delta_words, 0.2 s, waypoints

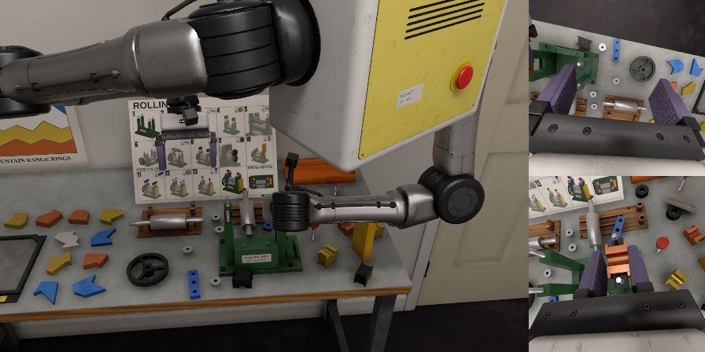R 35 648 818, -7 55 83, 100 0 8, 29. L -163 520 794, 5 88 -46, -99 0 -10, 94. Base. Camera 830, 0 57 82, 100 1 0

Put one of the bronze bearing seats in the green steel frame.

R left 1 down 13 away 1 tipaway 0 close 29 L right 0 B500500500
